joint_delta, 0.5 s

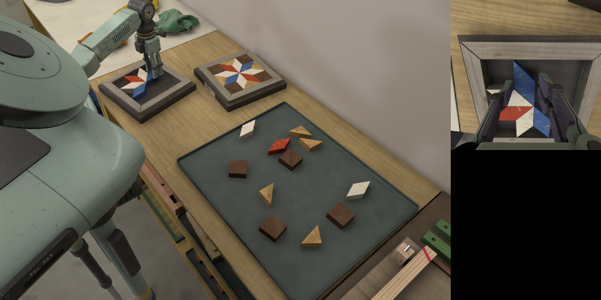R joints -69 102 84 68 81 99 10, 741 347 63, 0 0 -100, -18 -98 0, 44. Torso joints 610. Base. Camera -35 -512 882, 54 36 -76, 55 -83 -1

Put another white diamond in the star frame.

R502524469656454507362507 B500500500
